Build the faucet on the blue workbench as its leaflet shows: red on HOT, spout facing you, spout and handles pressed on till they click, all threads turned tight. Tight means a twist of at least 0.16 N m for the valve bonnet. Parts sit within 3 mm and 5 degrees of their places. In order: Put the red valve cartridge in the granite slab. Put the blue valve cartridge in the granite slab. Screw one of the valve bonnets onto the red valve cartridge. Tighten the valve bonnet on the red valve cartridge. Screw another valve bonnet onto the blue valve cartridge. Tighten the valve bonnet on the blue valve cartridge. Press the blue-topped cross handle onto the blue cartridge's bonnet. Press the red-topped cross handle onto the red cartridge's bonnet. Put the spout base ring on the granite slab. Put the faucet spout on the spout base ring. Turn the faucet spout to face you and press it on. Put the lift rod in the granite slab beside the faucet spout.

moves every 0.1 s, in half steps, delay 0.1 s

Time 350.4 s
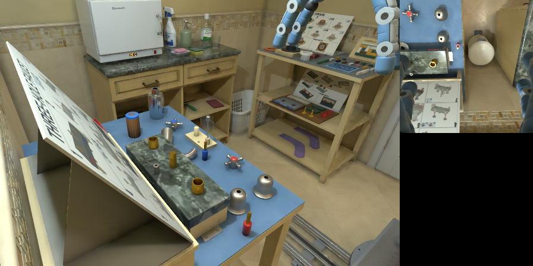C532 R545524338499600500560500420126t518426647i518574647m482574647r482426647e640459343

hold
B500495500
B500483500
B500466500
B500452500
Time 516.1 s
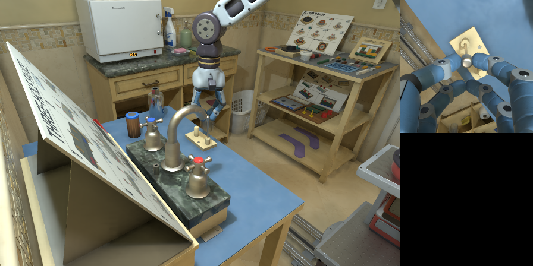C532 R506594422500600500401500488009t518488646i518513646m482505647r482493647e581482396

R500492500t500514494i500480491m500481490r500518490
R500478500
R500464500
R500456500
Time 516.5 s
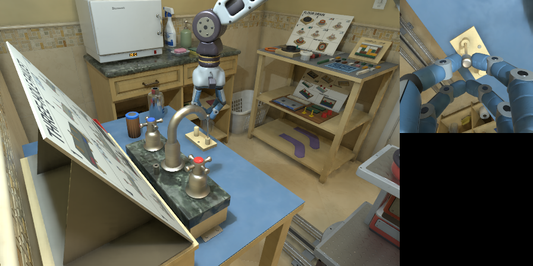C532 R506592422500600500401500488007t518489646i518512646m482504646r482494646e582481395

R496442496500496500500
R492424490500488500500
R485410478500474500500
R477406465500460500500
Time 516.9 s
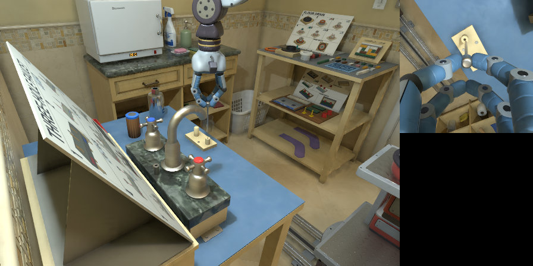C532 R505580421500600500401500484007t518489646i518512646m482504646r482494646e586477394

R471410451498448500500
R464420441498444500500
R456440431498444500500
R450466419500444500500
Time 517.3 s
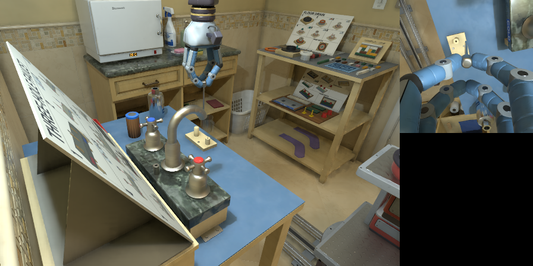C532 R499561412500600500412500452007t518489646i518512646m482504646r482494646e588475389

R443488412500444500500
R441496406500444500500
R439500404498444500500
R441500404498444500500
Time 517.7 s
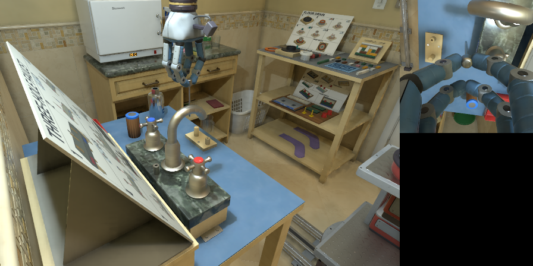C532 R488557394500600500438500421007t518489646i518512646m482504646r482494646e581479382

R441504406498444500500
R443510408498444500500
R448524415498444500500
R456542429498446502500
